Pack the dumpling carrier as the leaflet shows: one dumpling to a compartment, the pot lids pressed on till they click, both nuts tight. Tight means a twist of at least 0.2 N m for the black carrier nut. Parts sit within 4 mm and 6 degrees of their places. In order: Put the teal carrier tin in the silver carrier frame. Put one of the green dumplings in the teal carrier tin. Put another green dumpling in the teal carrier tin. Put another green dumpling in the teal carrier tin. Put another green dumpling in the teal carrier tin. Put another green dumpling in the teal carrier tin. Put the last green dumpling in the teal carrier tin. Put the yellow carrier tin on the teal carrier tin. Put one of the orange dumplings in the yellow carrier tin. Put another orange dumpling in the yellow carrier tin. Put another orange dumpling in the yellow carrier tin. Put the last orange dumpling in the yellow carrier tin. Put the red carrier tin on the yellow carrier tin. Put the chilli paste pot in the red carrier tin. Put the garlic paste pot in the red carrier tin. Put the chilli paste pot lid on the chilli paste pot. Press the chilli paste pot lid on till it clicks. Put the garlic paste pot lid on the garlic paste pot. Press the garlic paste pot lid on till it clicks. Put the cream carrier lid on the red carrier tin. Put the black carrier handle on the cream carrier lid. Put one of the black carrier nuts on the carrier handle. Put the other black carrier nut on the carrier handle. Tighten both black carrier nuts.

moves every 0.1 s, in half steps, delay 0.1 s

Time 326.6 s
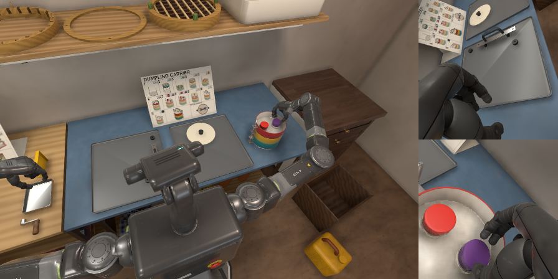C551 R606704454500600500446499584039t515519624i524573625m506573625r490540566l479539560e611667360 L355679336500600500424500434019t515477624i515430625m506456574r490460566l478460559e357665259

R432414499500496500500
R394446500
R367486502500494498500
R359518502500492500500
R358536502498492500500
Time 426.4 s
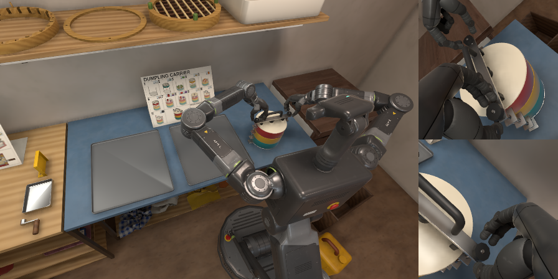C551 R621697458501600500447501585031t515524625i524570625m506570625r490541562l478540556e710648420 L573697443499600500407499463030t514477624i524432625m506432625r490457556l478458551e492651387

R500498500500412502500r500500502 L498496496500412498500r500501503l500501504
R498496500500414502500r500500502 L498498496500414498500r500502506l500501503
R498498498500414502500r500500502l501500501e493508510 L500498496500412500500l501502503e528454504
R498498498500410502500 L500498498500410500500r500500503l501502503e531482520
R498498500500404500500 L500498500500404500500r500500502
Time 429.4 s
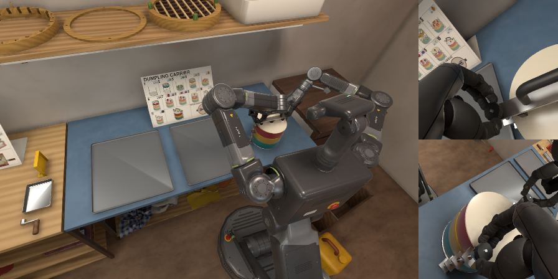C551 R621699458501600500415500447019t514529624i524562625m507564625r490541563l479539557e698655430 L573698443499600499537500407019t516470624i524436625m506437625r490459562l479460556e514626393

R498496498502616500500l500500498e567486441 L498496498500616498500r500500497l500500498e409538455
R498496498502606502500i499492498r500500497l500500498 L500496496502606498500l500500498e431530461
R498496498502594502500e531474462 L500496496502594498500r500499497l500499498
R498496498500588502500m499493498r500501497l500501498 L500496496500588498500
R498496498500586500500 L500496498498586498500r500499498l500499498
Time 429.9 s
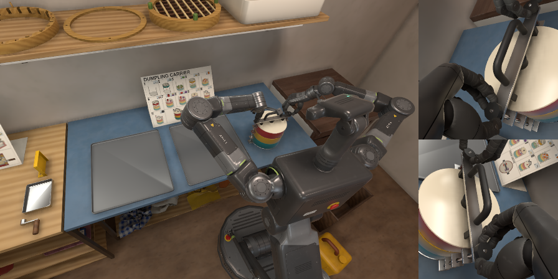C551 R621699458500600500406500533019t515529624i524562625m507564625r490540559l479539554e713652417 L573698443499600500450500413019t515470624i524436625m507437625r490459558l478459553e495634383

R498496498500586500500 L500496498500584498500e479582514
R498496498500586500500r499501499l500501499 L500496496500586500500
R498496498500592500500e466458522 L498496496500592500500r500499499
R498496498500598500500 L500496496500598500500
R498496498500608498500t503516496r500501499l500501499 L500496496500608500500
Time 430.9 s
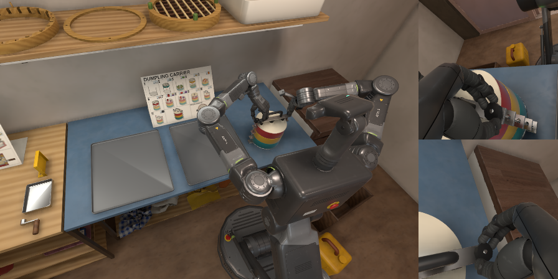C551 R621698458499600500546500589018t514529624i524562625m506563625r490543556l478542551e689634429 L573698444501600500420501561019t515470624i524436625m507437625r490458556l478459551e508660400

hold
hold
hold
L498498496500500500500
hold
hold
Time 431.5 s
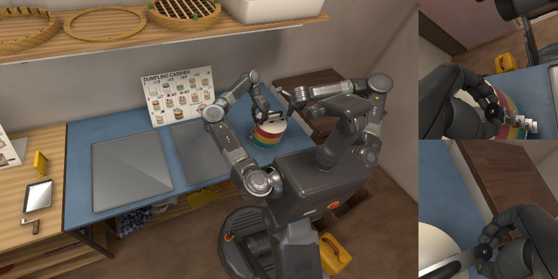C551 R621698458500600500554500584018t514529624i524562625m506563625r490543556l478542551e684633431 L574698443501600499427501568019t515471624i524437625m507438625r490458556l478459551e512660403

hold
Rt502512497i499495498m500495498 L498496496502496502500t501490498i499505499m500503499
R500496498500496500500t501503499i500498499m500499499 L496496496502492504500t500497500i500501500m500501500
R500490498500484500500t500499500i500501500m500501500 L496490496502480504500t500501500i500499500m500499500
R500486498500466500500t500499500i500501500m500501500 L494486496502466502500i500499500m500499500
R500486498500434500500t500499500i500502500m500502500 L494486496502434500500t501501499i500498499m500498499
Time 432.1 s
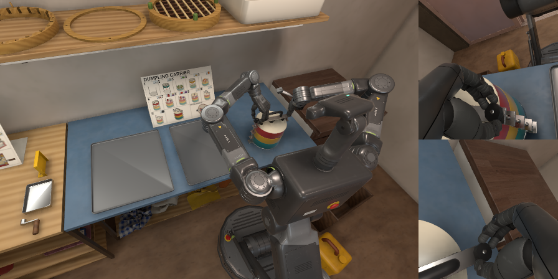C551 R621698458500600500548500588022t515527625i524563625m506564625r490543556l478542551e685633431 L573698443500600500422500562022t514473624i524436626m507436625r490458556l478459551e511660402

R500492496500404500500t500499500i500503500m500503500e591530461 L496492496500404500500t501502500i500497500m500498500e419486450
R500496496500386500500t500496500i500506500m500505500r500499502l500499501e604544447 L496498498500384500500t500503500i500496500m500497500e416476438
R500498496502384500500t500497500r500500504l500498504 L498498498500382500500m500497500
R500498498502390502500r500499503l501497504 L500498498502390498500e444452444
R500498500500398502500i499501500r500499506l501499505 L500498498502398498500t500501500i500499500m500498500r500501504l500501503
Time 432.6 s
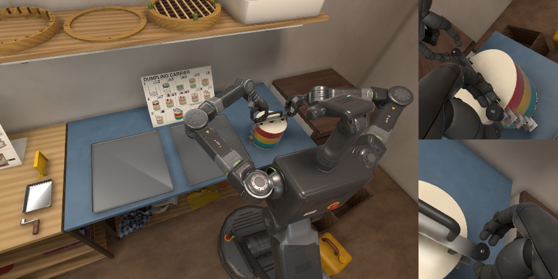C551 R621697458501600500467500594031t514524625i524569625m506570625r490542559l478540553e705641421 L573697443499600499401499484028t515475624i524432625m507432625r490458556l478459551e495655391

R500496500500406502500 L498498498502406498500i500499500e485420461
R500498500500412502500r500499505l500500503 L498498498500412498500r500503504
R498498498500414502500r500500502 L498496498500414498500m500499500r500501505l501502503
R498500498500412502500r500500502l500500502 L500500496500412500500l501502503
R498496498502410502500r500500501 L500498496500410500500r500499503l501501503e529472514
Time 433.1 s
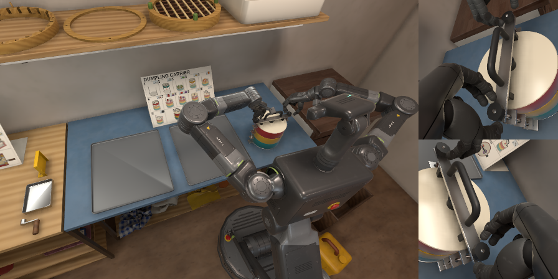C551 R621697458501600499410501544031t514524625i523570625m506570625r490541565l478539558e714649416 L573697443500600500441499419030t515476624i524431625m507431625r490460563l479461556e491639382

R500498498502408502500l501500501 L500498498500408500500r500500502
R498498498500396500500 L498498500500396500500l500500502
R496498498500386500500e436504557 L498496500502386500500
R496498498500382500500 L500498498502382500500
R498498498500382500500 L500498498500380500500
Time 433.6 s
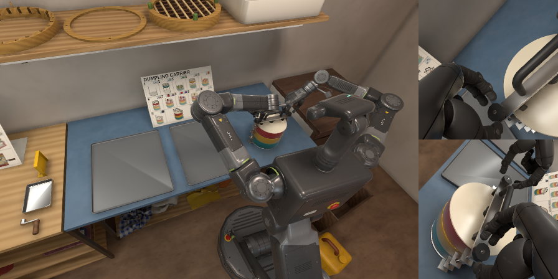C551 R621697458500600500408500461031t514524625i523570625m506570625r490540566l479539559e706653424 L573697443501600500522500402031t515476624i524431625m507430625r491460566l479461559e504631389

R498498498500382500500e408500557 L498498496498380502500e607484544
R498500498502388500500 L498500496498388502500e602484534
R496504496502412498500 L500504494500414502500
R496510496502442498500 L502510494500442500500
R498508496500472498500 L500508494498472500500
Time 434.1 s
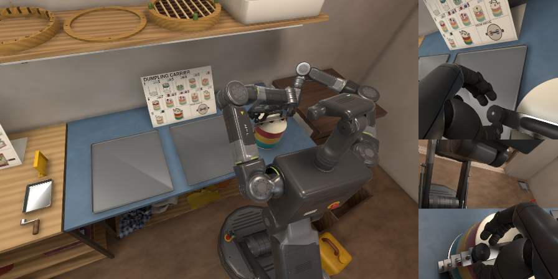C551 R621697458499600500471499404031t514524625i523570625m506570625r490540566l479539559e686653436 L573697443500600501589500454031t515476624i524431625m507430625r491460566l479461559e527626398

hold
L498498498
hold
Rt501502500
R498498498502502498500t501506500i500495500m500495500 Lt500496500i500505500m500505500
R498498498502504498500 L498498498500502500500m500509500
R498498498500508500500t500505500i500495500m500495500 L498498498500506500500t500496500i500505500m500504500
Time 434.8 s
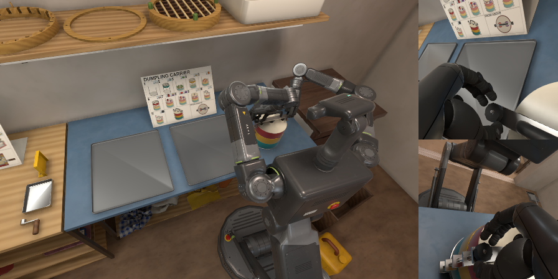C551 R621698458500600500478500402028t515526625i523569625m506569625r490540566l479539559e683654438 L573698443500600500592500461029t515475624i524432625m507431625r491460566l479461559e529628399

R500496498500512500500t500500499i500495500m500495500 L498498496500512500500t500501500i500505500m500505500
R500496496500520500500i500495500m500495500 L500498496500522500500t500497500i499501500m500501500
R498498496500530500500t501507498i500498499m500498499r500500499 L500498496500532500500t501491498i499503499m499504499r499499498l500499499
R500498498500556500500t501515497i499497498m500497498r500500497l500500497e546500479 L500498498500556500500t501484496i499505498m499506497r500500497l501500497e461492483
R500498500500588500500t502519495i499495498m500495497 L498498498500588498500i499507498r500500497l501499497
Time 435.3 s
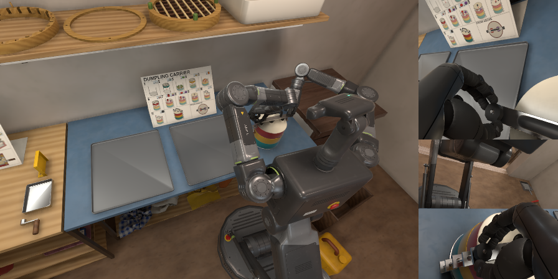C551 R621698458500600500465500406021t515527624i524563626m506563626r490540566l479539559e686654437 L573698443500600499586500449021t516473624i524436626m506437625r490460565l479461559e527628399

R500496498500614500500r500500497l501500497e590498448 L498498498502612498500t500485496i499508498m500508497r500500497e403504461
R498496496500622500500t503515496i499492498m500492497r500500497l501501498 L498498496502620498500r500500497l500500498
R498496496500620500500l501501498 L498496496500620500500r500500497l500500498e395526452
R498496496502618502500r500500497l500500498e573490437 L498498496500618500500t500485496r500500497l500500498
R498496496502610502500l500500498e556478444 L498498496500610500500e423530456
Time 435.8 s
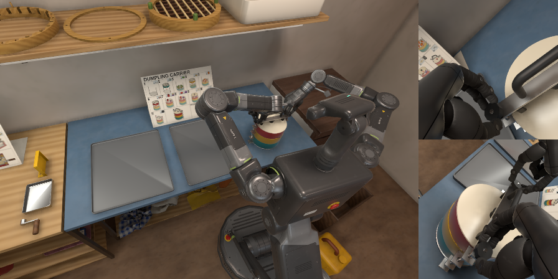C551 R621699458501600500405501467019t514530624i524564625m507564625r490540561l479540555e705654425 L573698443500600499516499401019t516471624i524437625m506437625r490460560l479461555e505630390

R498496496502598502500m499493497r500501497l500500498 L498498496500600498500t499486496r500499498l500499498
R498496498500592502500 L498498498500592498500e457536479
R498496498500586500500r500501498l500501498 L498498498500586498500
R498496498500586500500 L500498496500584498500r499499498l500499499e475568506
R496496498500584500500r499501498 L498498496500584498500
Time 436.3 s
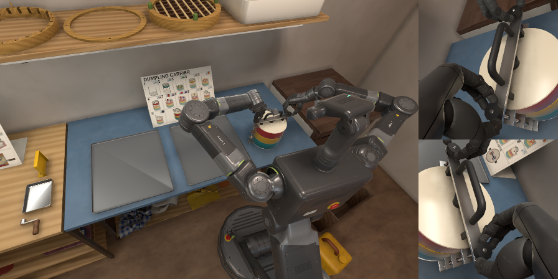C551 R621699458500600500412500548018t515530624i524564625m506563625r490541558l479540552e714649416 L573698443499600500437500423019t515471624i524437626m506437625r490459558l479459552e492638383

R496496498500588500500e473462516 L498498496500588500500t500488497m500508497l500499499
R498498498500594500500 L498498498500592500500r500498499
R498496498500602500500e435446537 L498498496500600500500t500487496
R498498498500610498500 L498498496500610500500t500486496
R498496498500616498500 L498498496500618500500
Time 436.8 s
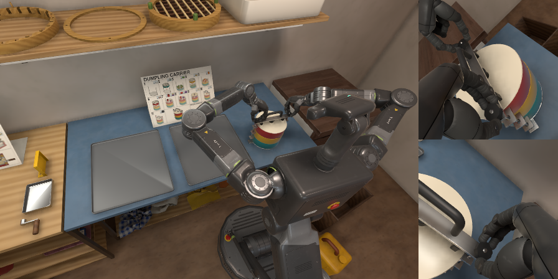C551 R621699458499600499470500595019t515530624i524564625m506563625r490542556l478541551e706640420 L573698443500600500401500487019t514471624i524437625m506437625r490457556l478458551e493655389

R498496500500622498500e382452554 L498498498500622500500e595518565
R498496500500606498500 L498498496500606500500
R498496498500564496500 L498496496500564502500
R498496498500526498500t504516495m500495498r500501500l500501500
R500496498
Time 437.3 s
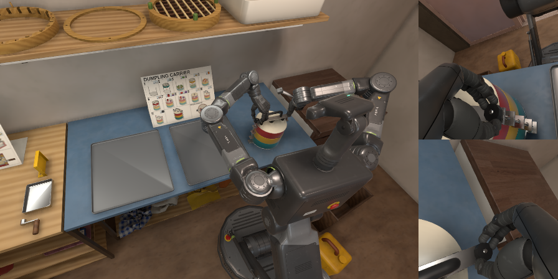C551 R621698458499600500552500586019t514529624i524563625m506563625r490542556l478541551e684631430 L573698443501600500426501567019t514471624i524438625m506437625r490457556l478458551e512660402

hold
Rt503514496i499494498m500495498 Lt501487496i499505498m500507497
R498498498498498498500t501506499i499498499m500498499 L498498498500498500500t501495499i500502499m500503499
R498498498498496498500t499500500i500501500m500501500 L498498498500496500500t500501500i500499500m500499500
R500492498500486498500t500499500i500501500 L496492496502486500500t500501500i500499500
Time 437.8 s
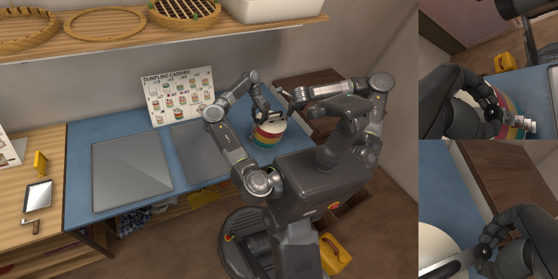C551 R621698458500600501554500584019t515529624i524564625m506563625r490543556l478542551e683631430 L573698443500600500426500568020t514472624i524438625m506437625r490457556l478458551e512660403

R502486498500472500500t500498500i500501500m500502500 L496486496502472500500t500501500i500498500m500498500
R502486498500442500500t500498500i500502500m500503500e558510474 L496486498502440500500t500502500i500498500m500498500e446490470
R500492498498410500500t500496500i500504500m500504500e587526462 L498492498500408500500t500504500i500495500m500496499e425486452
R500496496500388500500t500497500i500504500m500504500r500499502l500499502e606544452 L498496498500388500500t501503500i500495500r500501502l500500503e414480440
R500496496500382500500r500497504l500499503 L498496496500382498500m500497500r500502506l500501504
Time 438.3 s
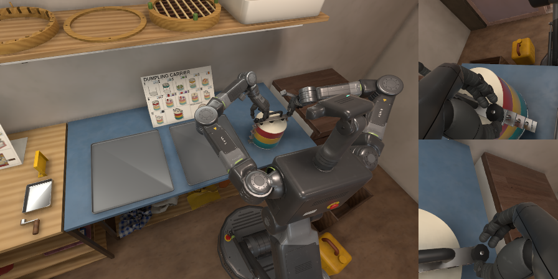C551 R621697458500600500520500598026t515525625i524567625m506567625r490543556l478542551e693633426 L573697443499600500407499536026t514475624i524434625m506433626r490457556l478458551e503658397

R500498498502388502500r500498506l501498505 L500498498502388498500r500502504l501502506e440452441
R500498500502396502500r500500504l501499503 L500498498502396498500r500502506l501501503
R500498500500404502500r500500503l501498503 L500498498502404498500r500501505l500500502e483418459
R500498500500408502500r500500502l501499503 L498498496500410498500l500500502
R498498498500412502500r500500502 L498498496500414498500r500500502
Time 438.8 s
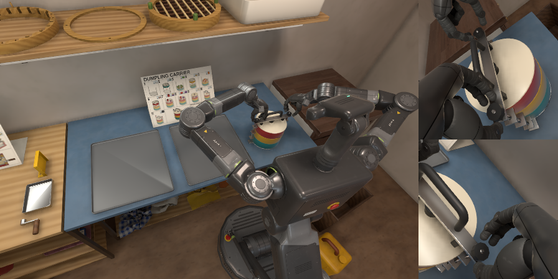C551 R621697458501600500434501575031t514523625i524569625m506569625r490541562l479540556e712645416 L573697443499600500414499448031t514476624i524430625m506430625r490460564l478460557e490646384

R498498498500414502500r500500502l500500502 L498498496500412498500r500500501
R498496498500412500500r500500502 L500498498500410500500e529472514
R498498498500408500500 L500498498500408500500l500501501
R498498498500398500500 L500498500500398500500
R498498498500388500500e446512552 L498496500502388500500
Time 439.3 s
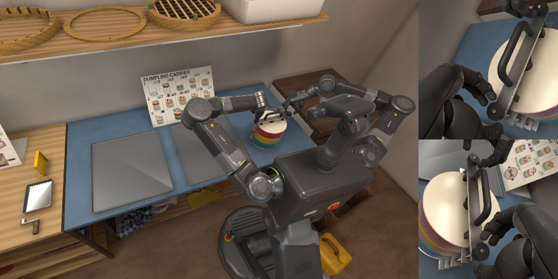C551 R621697458501600500401501511031t514523625i524569625m506569625r490540566l479539559e711650419 L573697443500600499472499404031t514476624i524430625m506430625r490460566l478460559e496634384

R498498498500382502500 L500498498500382500500
R498498498500382502500e415502562 L500498498500380500500l501500500
R498500498500382500500 L500498498500380500500
R496498498502384500500e406494551 L498498496500384502500e606486536
R496504496502406498500 L500504494498406502500
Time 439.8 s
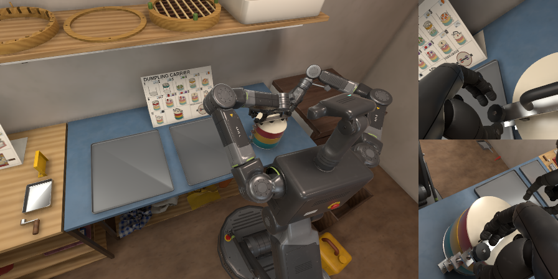C551 R621697458499600499434499425031t514523625i524569625m506569625r490540566l478539559e694652432 L573697444501600501563500422031t514476624i524430625m506430625r490460566l479461559e517627395

R496508496502436498500 L500510494498436502500
R498508496500468498500 L502508494498468500500
L500504496
R500500498500498498500 L498498498500498500500
hold
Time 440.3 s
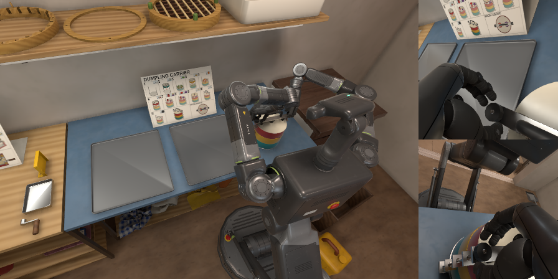C551 R621698458499600499478499402031t514523625i524569625m506569625r490540566l478539559e683653438 L573698443500600500592500461031t515476624i524430625m506430625r490460566l479461559e529628399

R498498498
Rt501506500i500496500m500496500 Lt500495500i500505500m500505500
R498498498502504500500 L500498498500502500500
R498498496502506500500t500506500i500496500m500496500 L500498498500506500500t500495500i500505500m500506500
R500496496500510500500t500505500i500496500m500496500 L498498496500512500500t501500500i500505500m500506500
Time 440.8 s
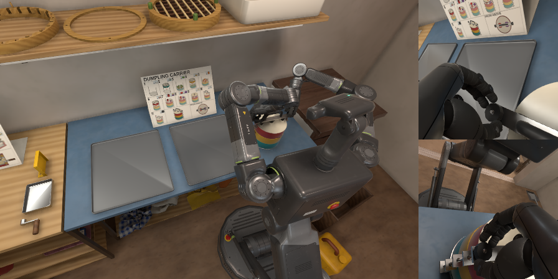C551 R621699458500600500477500403023t515528625i524566625m506566625r490540566l479539559e683653438 L573698443500600500592500461023t514473624i524435625m506434626r490460566l479461559e529628399

R498496496500518500500t500500499i500495500m500496500 L498498496500518500500t501499500i500501500m500501500e486494493
R498498498500530500500t501503499i500498500m501500500 L498498496500528500500t501492498i499503499m500502498r500500499l500500499
R500498498500552500500t501509498i499498499m500499499e541496481 L500498498500550500500t500486496i499505498m500504497r500500497l500500497
R500498498500582500500t502515496i499496498m500497498r500500497l501500498 L498498498500582498500t500484495i499507497m500506497
R500496498500608500500t503518495i499493498m499493498 L498498498500608498500t500485496i499508498m500507498r500500497l501499497e408502463
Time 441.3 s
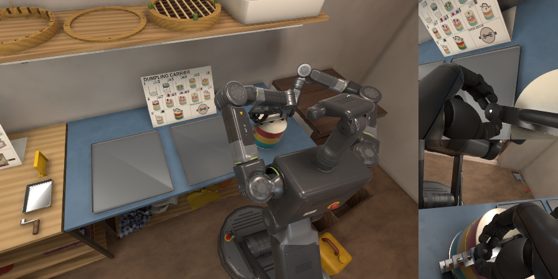C551 R621699458500600500451500413020t514529624i524564625m506564625r490540566l479539559e688653436 L573698443499600500578500437019t515471624i524436625m506437625r490460564l479461557e526627398

R498496496500618500500m500493497r500500497l501501497e590500442 L498498496500620498500r500500497l501499498
R498496496500620500500i499492498r500500497 L498496496500620500500l501499498
R498496498500620500500l501500498e575488437 L498498496500620500500r500500497l500500498e401538455
R498496498502614502500r500500497l500500498e560478442 L498498496502612498500e419534456
R498496496502602502500 L498498496500602498500i498509497r500499497l500500498
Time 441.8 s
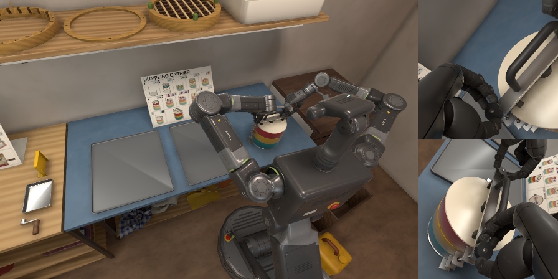C551 R621699458501600499400501492018t514531624i524564625m506563624r490540561l479539555e707652423 L573698443499600499490499401019t515470624i524436625m507437625r490460560l479460554e502631388

R498496496502592502500r500501497l500500498 L498498498500592498500e457534479
R498496498500588500500 L500498498500588498500
R498496498500584500500r500501498l500501498 L500496496500584498500t501487496r499499499l500499499e474566504
R498496498500584500500 L498498496500584498500e481586519
R498496498500588500500e475482518 L498498496500588500500
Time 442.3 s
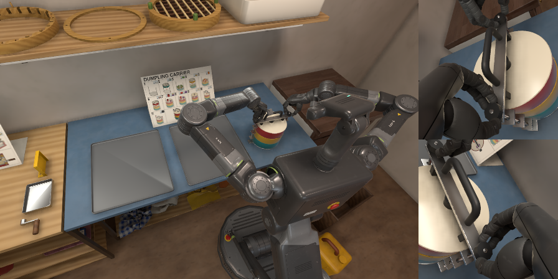C551 R621699458500600500422500563018t514530624i524564625m506563624r490541558l479540553e714647415 L573698443500600500424500435019t514470624i523436625m507437625r490459557l479459552e491641383

R498496498500596500500t504516495r500501499l500501499 L498498496500596500500i499508498r500499499l500499499
R498496498500602500500 L498498496500602500500
R498496498500612498500 L498498496500610500500
R498496498500618498500i498492497r499501499e393444558 L498498496500618500500e576530564
R498496498500624498500 L498498496500622500500
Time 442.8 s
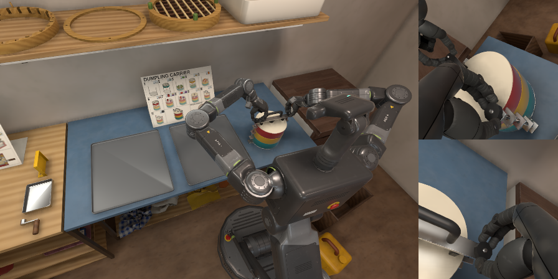C551 R621699458499600500496500600018t515530624i524564625m506563624r490542557l478541551e703640422 L573699443500600500401500513019t514470624i524436625m507437625r490458556l478458551e496658392

R498496498500610498500 L498498496500610500500
R498496498500568498500 L498496496500568500500
Re469488508
R500496498498506498500
hold
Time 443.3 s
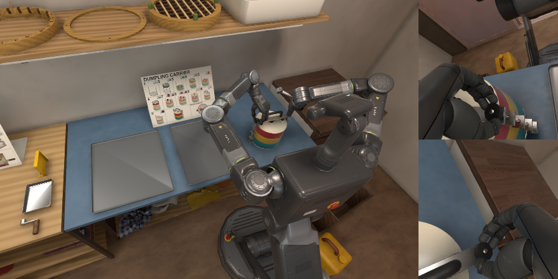C551 R621699458499600501553500585018t515530624i524564625m506563624r490543556l478541551e684633431 L573698443501600500426501568019t514470624i524436625m507437625r490458556l478458551e512661403

hold
R498496498500498498500t503515496i499493498m500496499 L496498496500498502500t502487496i499507498m499506497r500499500
R498496498500494500500t501507498i499497499m500498499 L496496496502494502500t501494499i500503499m500503499
R500490498500484500500t500499500i500501500m500501500 L496492496502482502500t500501500i500499500m501500500r500501500e483488491
R502484498500468500500i500501500 L496486496500466500500m501499500r500501500e469486484
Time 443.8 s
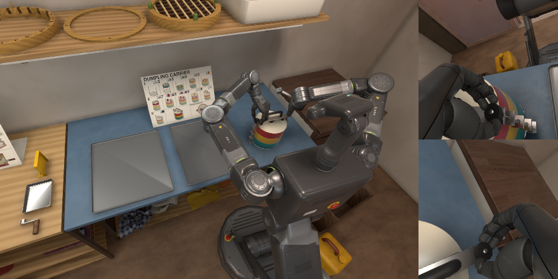C551 R621699458500600500552500586019t515529624i524564625m506563624r490543556l478541551e684632431 L573698443500600500425500566020t514471624i524436625m506437625r490457556l478458551e512660402

R500484498500434498500t500499500i500502500m500502500 L494486496500434500500t500501500i500498500m500498500e442490468
R500492498500404500500t500499500i500502500m500503500 L494490496502402500500t501502500i500498500m500498500e419490450
R500498496500386500500t500497500i500504500m500504500 L496496498502384500500t500504500i500496500m500496500e414476438
R500498496500382500500i500502500m500502500 L498496498500380500500t501503500i500496500m500495499r500500503l500502504
R500498498500388500500t500497500m500502500r500499502l500500502 L500498498500388498500t501502500m499496499r500501504l500501503e444446442
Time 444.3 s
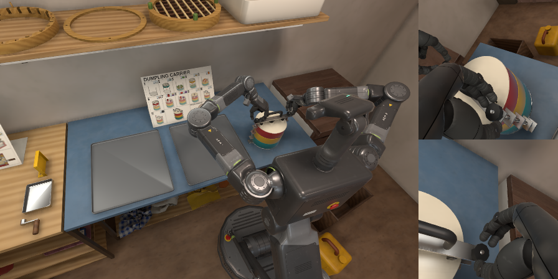C551 R621697458500600500486500599027t515526625i524568625m506567624r490543556l478541551e700638424 L573697443499600500400499504028t514475624i524432625m507432626r490458556l478458551e498657394

R500500500500398502500i500501501r501497503l500499504 L500498498502396498500m499498500r500501507l501502506e466430449
R500498500500404502500m500502501r500498506l500499503 L500498500502404498500l500500503
R500498498500410502500i500501500r500499504l501497504 L498496498502410498500m500501500r500501504l500500503
R500498498500414502500r500500503l501498503 L500498496502414498500r500500502l500500502e517422481
R498498498500414502500r500500502l501499504 L500498496502414498500r500500502e526442496
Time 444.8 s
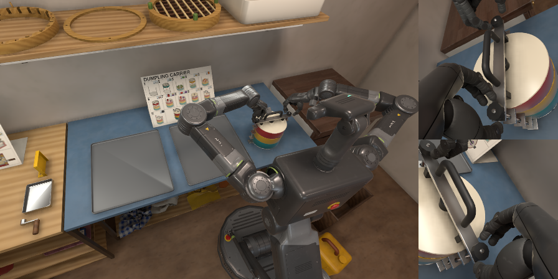C551 R621697458501600500417501556031t515524625i524569625m506570625r490540562l478539556e713648416 L573697443499600500430499428031t515476624i524430625m506430625r490460564l478460557e491641383

R498498498500412502500r500500502 L500498496500412500500e529478516
R498498498500406500500r500500502 L498496498500406500500l501500501
R498498500500396500500r500500502 L498496500500396500500
R498498498500388500500r500500502 L500498500500388500500l500501501
R498498498500382502500e425506561 L500498498500382500500l500501501e601464547
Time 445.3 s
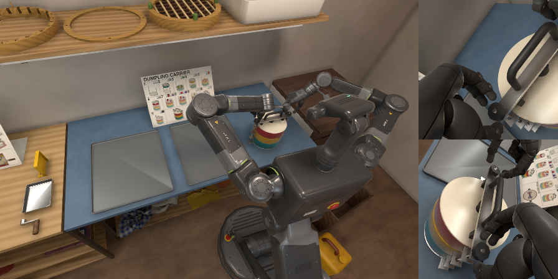C551 R621697458500600500402500480031t515524625i524570625m506570625r490540565l479539559e709652421 L573697443500600500502500400031t515476624i524430625m506430625r490460566l479460559e500632386

R498498496502380500500 L500498498500380500500
R496498496502380500500 L498496496500380502500e607482542
R496500496500386498500 L498500494500386502500e606484534
R496506498500412498500 L500506494500412502500
R496510498500444498500 L500510496498442500500
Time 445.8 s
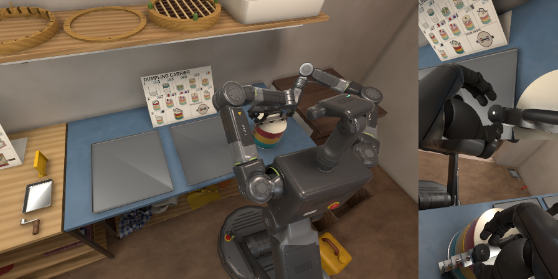C551 R621697458499600499461499408031t515524625i524570625m506570625r490540566l479539559e689653435 L573697443500600501584500445031t515476624i524430625m506430625r490460566l479461560e524626396

R498508496500472498500 L500508496498472500500
hold
hold
Rt500501500m500499500 Li500501500
R498498498502502500500t500506500i500495500m500495500 Lt500495500i500505500m500506500
R498498498502506500500 L500498498500504500500m500509500
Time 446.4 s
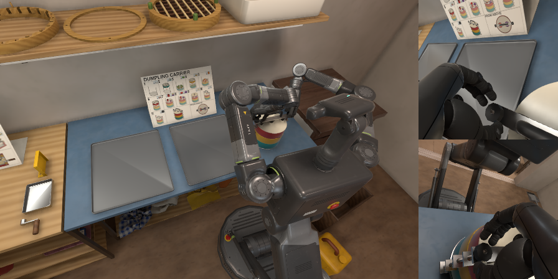C551 R621699458500600499478499402031t515524625i524570625m506570625r490540566l479539559e683654438 L573698443500600500592500461031t515476624i524430625m506430625r490460566l479461560e530627399

R498498498500510500500t500505500i500495500m500495500 L500498498500508500500i500505500m500505500
R498498498500514500500t500500499i500495500m500495500e510496495 L498498498500514500500t500501500i500505500m500504500
R498498498500524500500t500502499i499500500m500499499 L498498498500526500500t501497499i500501499m500501499
R498498498500540500500t501508498i499498499m500497498r500500499l500500499 L498498496500540498500t501491498i499503499m500503499r500500498l500499498
R500498498500570500500t502515496i499496498m500495497r500500497l501500498e556500474 L498498498500570498500t501485496i499504498m500504498r500500497l501500497e445494478
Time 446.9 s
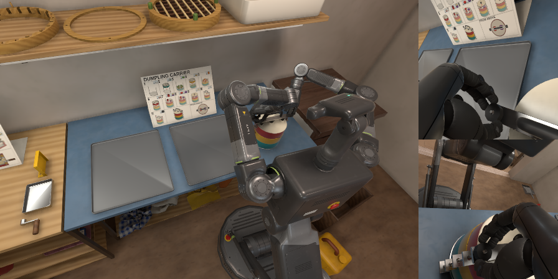C551 R621699458500600500469500405022t515527624i524564626m507564626r490540566l479539559e685653437 L573698443500600500588500452022t515474624i524437626m506437625r490460566l479461560e528626398

R500498498500598500500t502517495i499493498m499493497l501500497 L498498498500598500500t500487497i499506498m500505498l501500497
R500496496500616500500t502515496r500500497 L498498498502616500500t500487497i499507498m500506498r500500497l501499497e403506459
R498496496500622500500r500500497l501500497 L498498498502622498500t501486496i499507498r500500497l501500498
R498496498500620500500r500500497e579488436 L498498498500620498500i499508498m500506498r500500497l500500498
R498496498502616500500m500493498r500500497l500500498 L498498496500616500500t501486496r500500497l500500498e413538458
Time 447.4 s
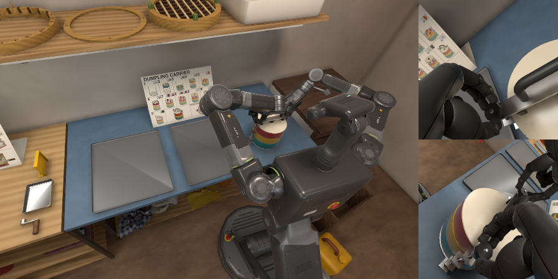C551 R621699458501600500410500456019t514530624i524564625m506564625r490540562l479539556e702654427 L573699443500600500528500404019t515471624i524436625m506438625r490460561l479460555e509627390

R498496498502606502500r500501497l500500498 L500498496500606500500l500500498e433526461
R498496498502596502500 L500498496500596498500r500499497l500499498
R498496498500588502500r500501498l500501498 L500498496500588498500
R498496498500586500500 L500498496500586498500
R498496498500586500500e494472498 L500498496500586498500m500507497r499499499l500499499e477578510
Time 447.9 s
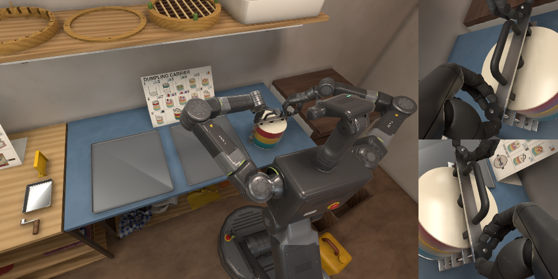C551 R621699458500600500408500540018t515530624i524564625m506563625r490541558l479539553e713649416 L573699443499600500444499417018t515470624i524436625m506437625r490459557l479460552e493636383

R498496498500586500500r499501499l500501499e477460508 L500498496500586500500
R498496498500592500500 L498498496500592500500
R498496498500598500500 L498498496500598500500r500499499
R498498498500608498500r500501499l500501499e422444546 L498498496500608500500
R498498498500616498500 L498498496500616500500
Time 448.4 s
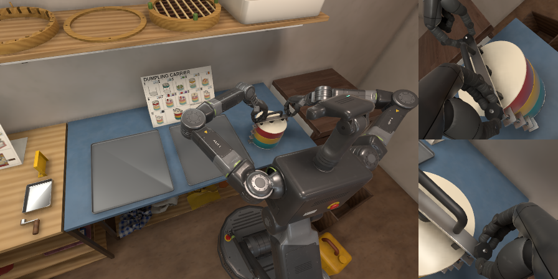C551 R621699458499600500461500592018t514530624i524563625m506563625r490542557l478541551e708642419 L573699443500600500402500478018t515470624i524436625m506438625r490458556l478459551e492654388

R498496498500622498500e382440554 L498498494500622500500
R498496498500620498500 L498498494500620500500
R498496498500586496500 L498496494500586500500
R498496498500542496500 L498496496500540502500
hold
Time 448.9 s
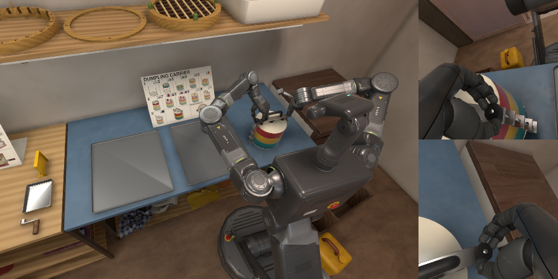C551 R621699458499600501549500587018t513530624i524563625m506563625r490542556l478542551e685630430 L573699443501600500424501565018t514471624i524437625m506438625r490458556l478459551e511660402

hold
L498498496500500500500
hold
hold
hold
